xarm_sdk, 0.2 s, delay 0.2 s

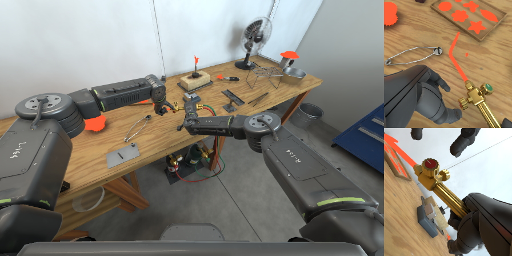R 716 12 861, 71 -16 -69, 70 30 65, 0, tips -8 21 100, 16 27 61, 8 28 51, -8 27 53, -16 25 53. L 657 122 905, 26 -59 -77, -20 -81 55, 23, tips 13 -15 105, 12 -64 105, 5 -37 63, -9 -34 55, -18 -33 50. Base. Head 0 49. Camera 134 1 1357, 66 0 -75, 0 -100 0
right.set_servo_cartesian([715.8, 12.4, 861.2, 136.9, 19.1, 96.5])
right.set_gripper_position(0)
right.move_thumb(-8.2, 21.4, 99.9)
right.move_index(16.2, 27.3, 61.3)
right.move_middle(7.9, 28.4, 51.4)
right.move_ring(-7.9, 26.8, 53.3)
right.move_little(-15.9, 25.2, 52.6)
left.set_servo_cartesian([656.6, 122.5, 905.4, 144.3, -19.3, -0.7])
left.set_gripper_position(243)
left.move_thumb(12.5, -14.6, 104.8)
left.move_index(12.5, -63.7, 105.2)
left.move_middle(5.5, -36.8, 62.5)
left.move_ring(-8.6, -33.8, 55.3)
left.move_little(-17.7, -32.9, 50.0)
base.move(0.0, 0.0, 0.0)
head.move(0.1, 48.6)

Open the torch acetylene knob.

right.set_servo_cartesian([715.4, 12.6, 862.4, 137.2, 19.0, 96.6])
right.move_index(15.8, 26.3, 59.0)
right.move_middle(7.6, 31.4, 51.6)
right.move_ring(-9.1, 29.7, 49.1)
right.move_little(-14.6, 25.9, 50.3)
left.set_servo_cartesian([651.6, 125.6, 916.1, 144.3, -19.3, -0.8])
left.move_thumb(12.5, -14.7, 104.8)
left.move_index(12.1, -64.0, 105.2)
left.move_middle(5.5, -36.9, 62.7)
left.move_little(-17.4, -33.0, 50.1)
base.move(-0.1, 0.1, 0.0)
